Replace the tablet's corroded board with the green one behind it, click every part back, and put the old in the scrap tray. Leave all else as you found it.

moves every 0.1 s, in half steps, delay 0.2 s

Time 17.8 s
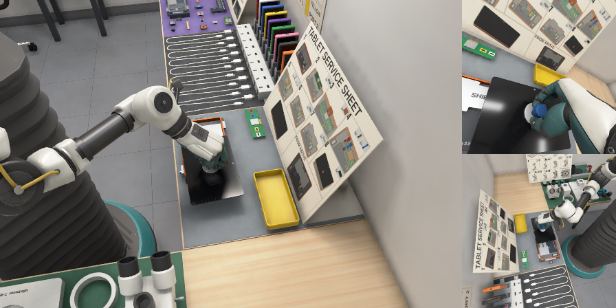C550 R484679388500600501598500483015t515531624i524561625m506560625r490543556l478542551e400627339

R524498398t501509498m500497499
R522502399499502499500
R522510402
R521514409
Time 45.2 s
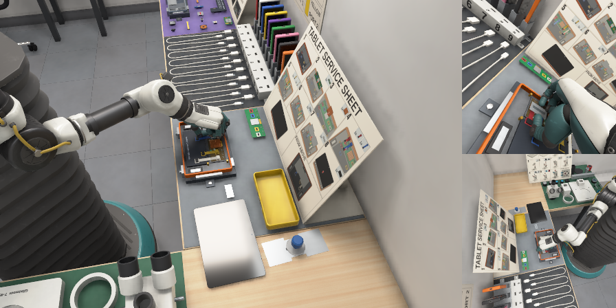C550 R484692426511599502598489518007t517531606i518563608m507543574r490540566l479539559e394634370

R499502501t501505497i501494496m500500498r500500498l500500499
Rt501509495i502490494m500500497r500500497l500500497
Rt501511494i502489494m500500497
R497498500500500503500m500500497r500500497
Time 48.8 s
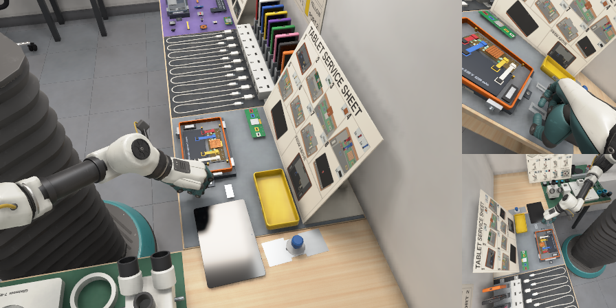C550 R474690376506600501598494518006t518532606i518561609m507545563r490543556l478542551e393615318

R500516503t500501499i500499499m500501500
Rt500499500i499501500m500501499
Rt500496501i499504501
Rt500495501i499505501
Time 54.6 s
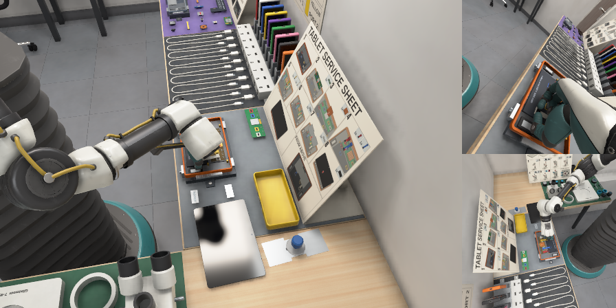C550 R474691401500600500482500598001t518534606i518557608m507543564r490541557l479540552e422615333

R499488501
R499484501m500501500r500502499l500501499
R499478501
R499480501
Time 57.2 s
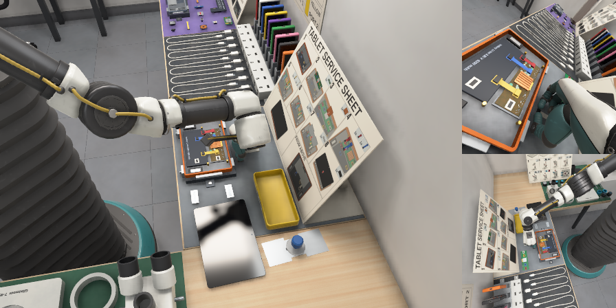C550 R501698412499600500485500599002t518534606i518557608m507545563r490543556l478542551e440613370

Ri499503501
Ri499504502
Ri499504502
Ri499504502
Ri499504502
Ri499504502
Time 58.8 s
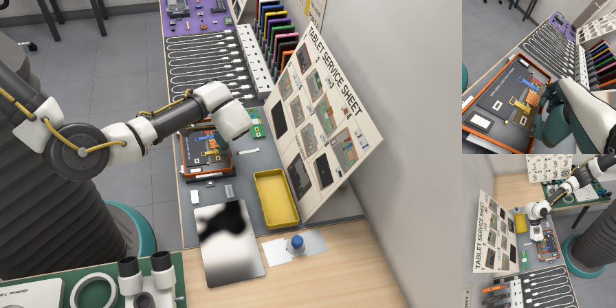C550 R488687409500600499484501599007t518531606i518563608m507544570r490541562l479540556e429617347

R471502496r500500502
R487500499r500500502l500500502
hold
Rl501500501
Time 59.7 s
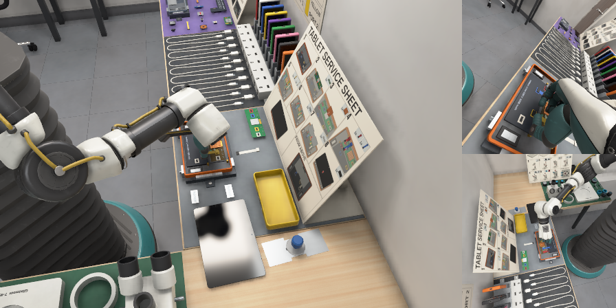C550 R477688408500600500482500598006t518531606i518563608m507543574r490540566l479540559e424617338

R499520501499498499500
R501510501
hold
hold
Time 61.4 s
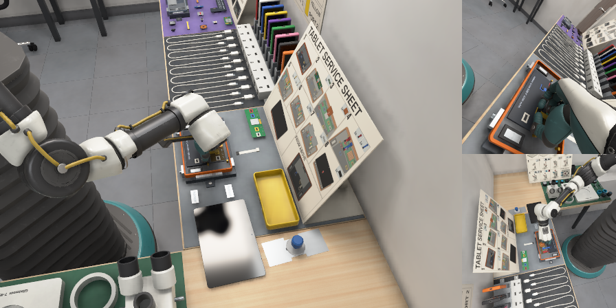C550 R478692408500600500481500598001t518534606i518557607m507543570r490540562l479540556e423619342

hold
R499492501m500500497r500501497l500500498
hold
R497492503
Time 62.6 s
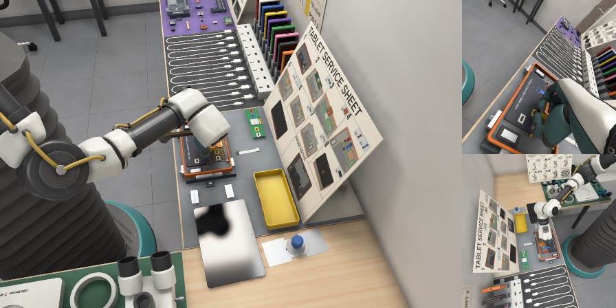C550 R478688408500600500481500598002t518534607i519556607m507545563r490543556l478542551e423618340

hold
hold
R509494511
R520492523
R533494538
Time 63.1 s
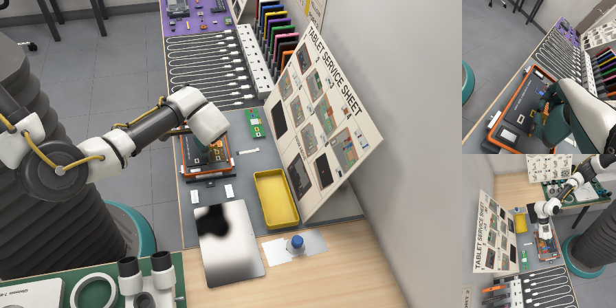C550 R477687408500600500481500598002t518534607i519556607m507545562r490543556l478542551e424617338

R543498548
R553498561
R559498566
R559506566
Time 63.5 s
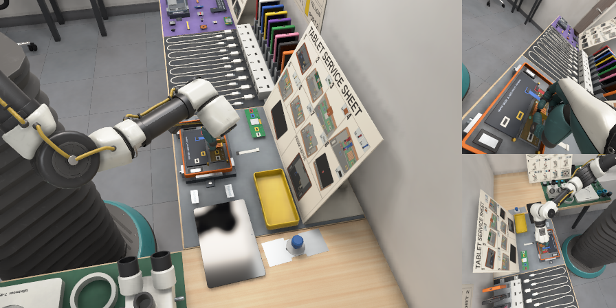C550 R483686413500600500481500598002t518534607i519556607m507545562r490543556l478542551e427619349

R552518559
R534534540
R515542519
R502540504
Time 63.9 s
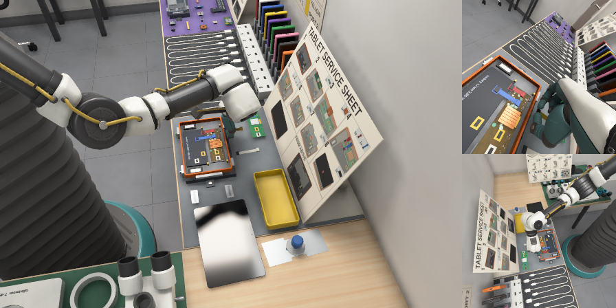C550 R496689427500600500481500598002t518534607i519556607m507545562r490543556l478542551e435617371

R497528500t500507497i501495498
R496512499t500502499i500498499
Rt500499500i500501500
R496500499t500496501i500503500
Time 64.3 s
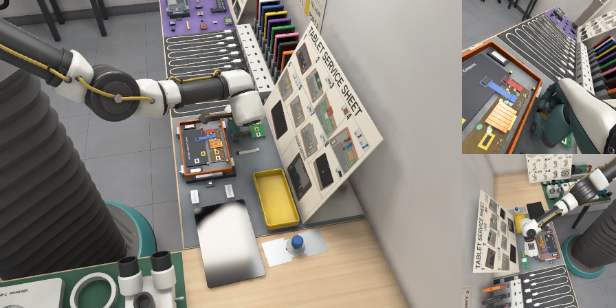C550 R498697430500600500481500598002t518534607i519556607m507545562r490543556l478542551e439613383

Rt500495502i499504500
Rt500496501
R497498497
Rt500496500i500502500
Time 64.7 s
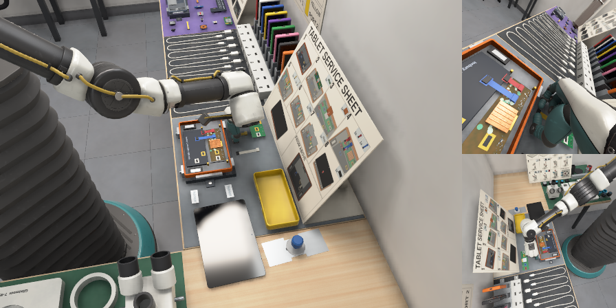C550 R498698430500600500481500598004t518532606i519558607m507545562r490543556l478542551e439612383

hold
hold
hold
Rt499500500m499498512r500497510l501497508
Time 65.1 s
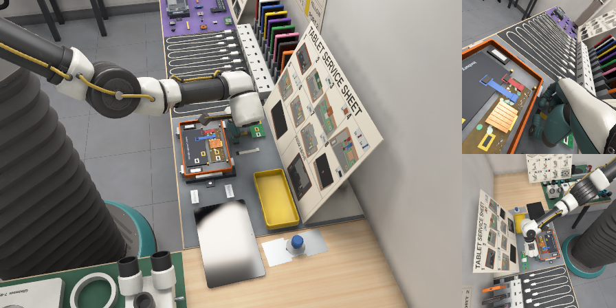C550 R498698430500600500481500598008t518530606i518560607m507545562r490543556l478542551e439612383

Rt499504499i500498499m500498510r500497509l501498507
Rt500507498i501495498m500499505r500499504l500499503
R496488499t500507498i501494498m500500497r500500497l500500498
R496470499i500497499m500500497r500500497l501500497
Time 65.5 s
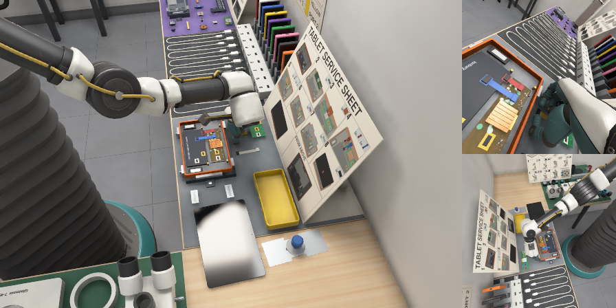C550 R498698430500600500481500598006t518531606i518560606m506543572r490540564l479539558e439612383

R490454496t500497502i499505503m500500502r500500502l500500502
R475446492i499506503r500500503
R460452488500502500500i499506503r500499503
R465468491i500502500m500500502r500500502l500500502
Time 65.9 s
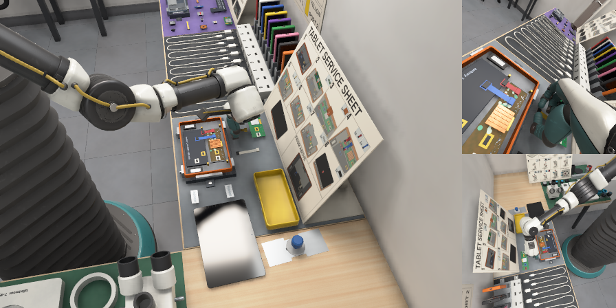C550 R497692429500600500481500598003t518533606i518560607m507543570r490540562l479539556e437615378

R483488495i500500499m500500503r500500502
Ri500499499
hold
R499496501t500501500
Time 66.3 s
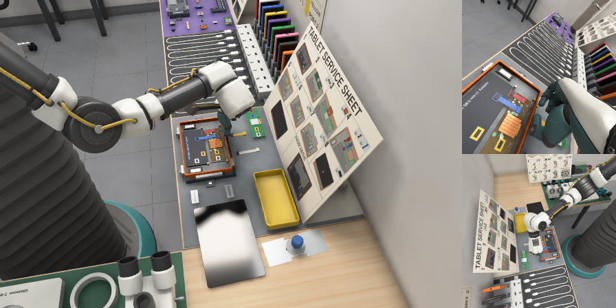C550 R492687428501600500482500598007t518531607i518563608m507543573r490540565l478539559e432620368

hold
hold
R454494486
R409492473
R390494464
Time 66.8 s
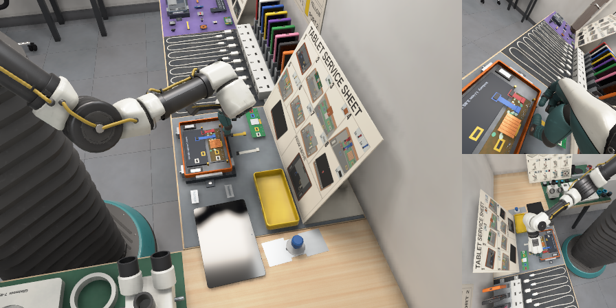C550 R492687428500600500482500598006t518531607i518563608m507543574r490540566l478539559e432620368

R418496472
R451500486
R479500497
hold
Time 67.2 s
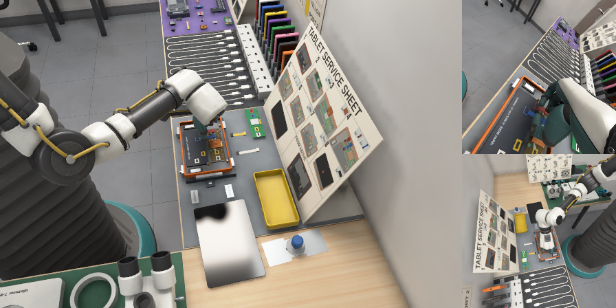C550 R475686422501600500482500598006t518532607i518563608m507543574r490540566l478539559e420624351

hold
hold
R497500500
R497510500
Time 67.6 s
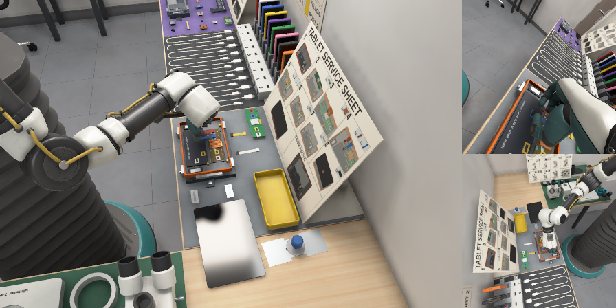C550 R472687422500600500482500598006t518532607i518563608m507543574r490540566l478539559e418624349

R499522501501498501500
R501526501
R501520501
R499510501
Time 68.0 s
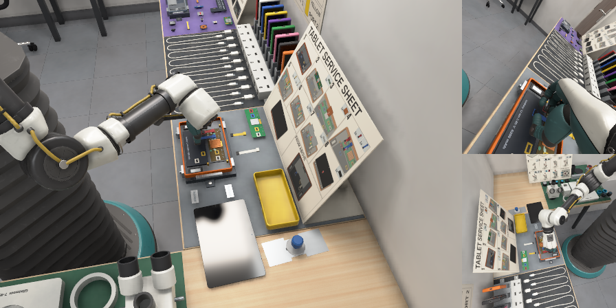C550 R472689421500600500482500598006t518532607i518563608m507543574r490540566l478539559e418625351

R497504500
R497500500
Rt500504499i501495500
Rt500504500
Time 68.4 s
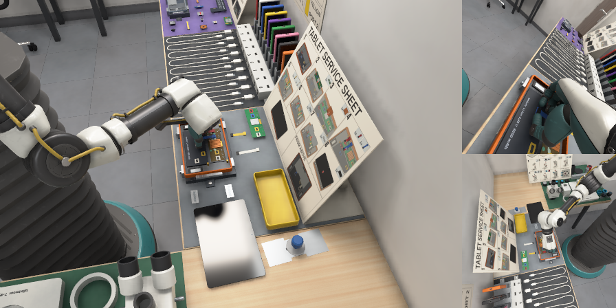C550 R473692422500600501482499598006t518532607i518563608m507543574r490540566l478539559e418625352

hold
Ri500496500
Rt500497500i500496501
Rt500500499i500498499m500500499
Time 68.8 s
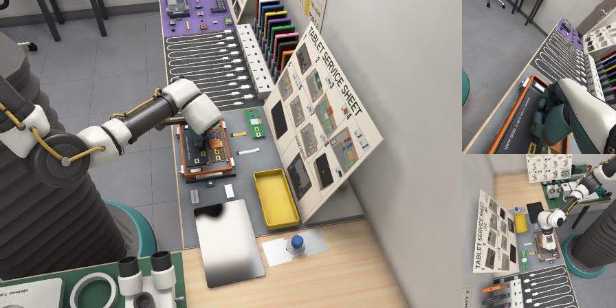C550 R473692422500600501482499598001t518535606i519558607m507543574r490540566l478539559e418625352

Rt501503497i501496497m500500497r500501498l501500498
Rt500507496i501494496r500500497
Rm500500497l501500497
R499498499t500507497i501492497m500500497r500500497
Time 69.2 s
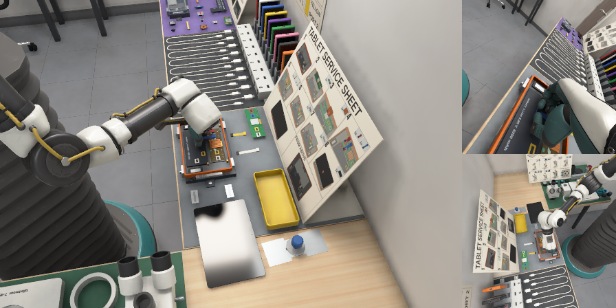C550 R472692422500600501482499598001t518534606i519557607m507543573r490540565l478539559e418625352

R499496499m500500497r500500497l500500498
R499494499m500500497l500500498
R499492499m500500497r500500497l500501498
hold
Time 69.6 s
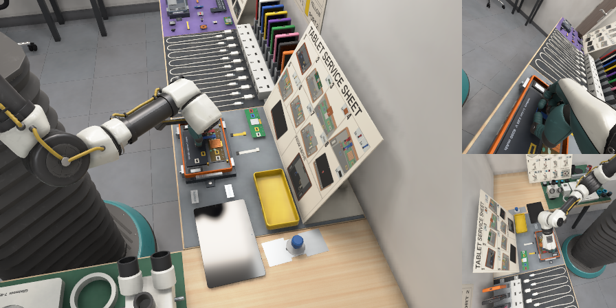C550 R472692422500600501482499598001t518534606i518557608m507543569r490540561l479539556e418625352

R499492501m500500497r500501497l500501498
R499494501
R499492501
Rm500501498r499501499l500501498
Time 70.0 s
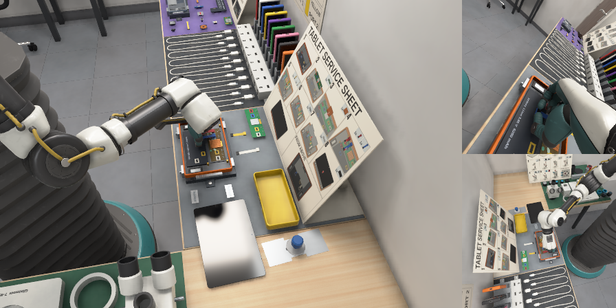C550 R472692421500600500482500598001t517534606i518557608m507543566r490540559l479540554e418625352

R499492501
R499490501
R499486501m500501499r500501499
R497480500
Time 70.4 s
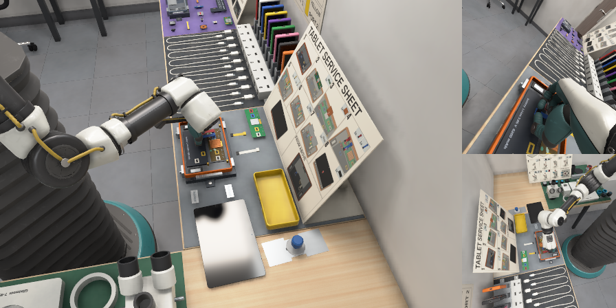C550 R472691422500600500482500598001t517534606i518557608m507544564r490541557l478541551e418625351

R497478500
R499484501
R499492501
hold
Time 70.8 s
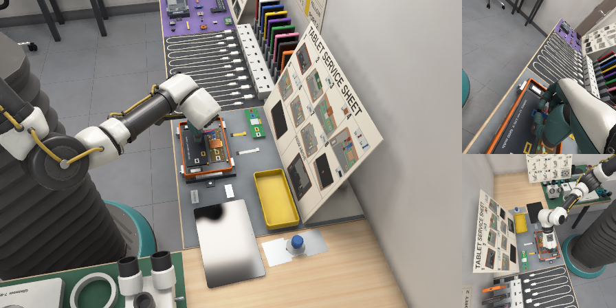C550 R472688421500600500482500598002t517534606i518557608m507545563r490542556l478542551e419624350

hold
R513494501
R527492500
R545494500
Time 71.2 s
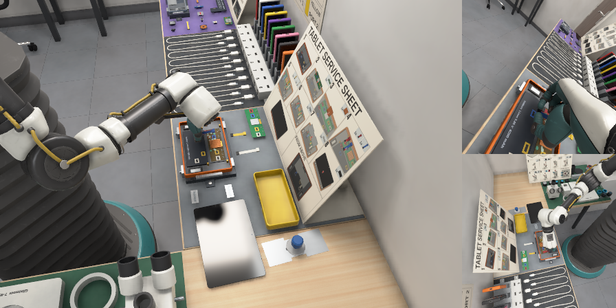C550 R472687421500600500482499598002t517534606i518557608m507545563r490542556l478542551e419624350

R557496499
R572496500500502500500
R582498498
R579508498
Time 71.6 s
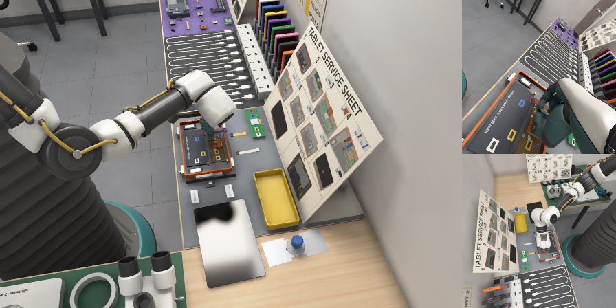C550 R483686421499600500482499598002t517534606i518557608m507545563r490542556l478542551e425622353

R568520499
R541534502
R520542502500502497500
R503538500
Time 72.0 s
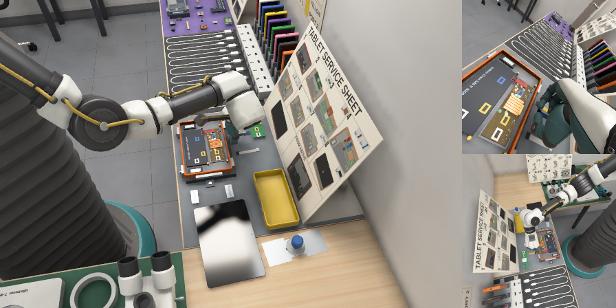C550 R498690421499600501482499598002t517534606i518557608m507545563r490542556l478542551e436617366

R499526499t501506498i501494497
R496512499t500502499i500498499
Rt500499500i500501500
Rt500497500i500504500
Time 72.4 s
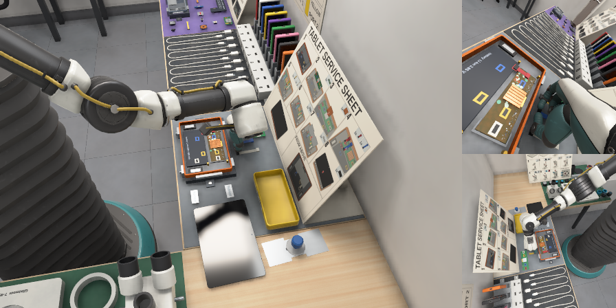C550 R500697421500600501483499599002t517534607i518557608m507545563r490542556l478542551e439614375

Rt500495500i499504500
Rt500498500
Ri499503501
hold
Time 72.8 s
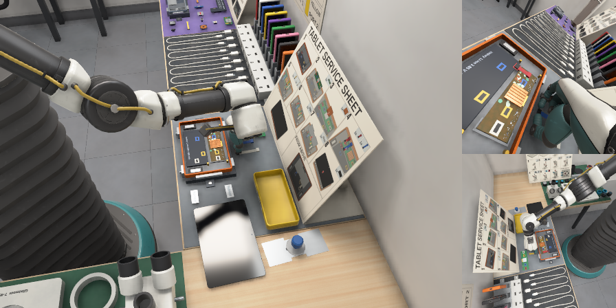C550 R500698421500600501483499599006t517531606i518559607m507545563r490542556l478542551e439614375

Ri499503501
hold
hold
R497482500
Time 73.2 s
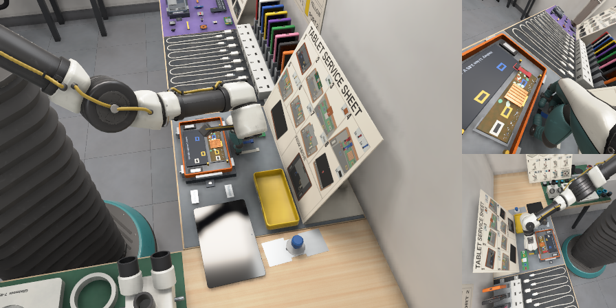C550 R500698421500600501483499599006t517531606i518561608m507545563r490542556l478542551e439614375

R496468502
R489452504i500501500m500499503r500499502l500499502
R476446508i500500499m500499506r500499504l500499503
R457456518500498500500l501497504
